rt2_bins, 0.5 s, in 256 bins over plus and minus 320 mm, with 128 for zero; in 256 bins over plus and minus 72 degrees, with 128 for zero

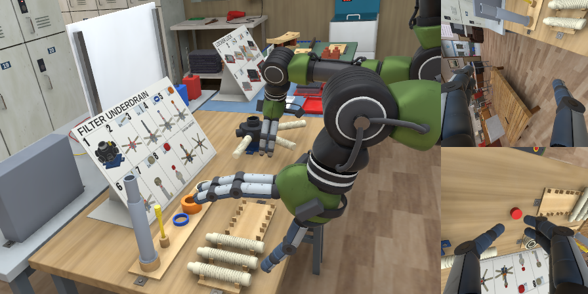R 376 -284 104, 15 33 -93, -5 95 32, 32, tips 0 -25 146, 12 23 147, -12 24 147. L 355 224 246, 83 1 -56, -56 0 -83, 126, tips 0 75 145, 12 -74 147, -12 -74 147. Base. Camera 257 630 590, 24 -86 -45, -97 -22 -10

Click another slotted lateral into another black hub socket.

0 137 188 122 124 134 125 191 128 128 128 128 128 128 128 128 128 128 128 128 128 128 128 0 128 128 128 128 128 128 128 128 128 128 128 128
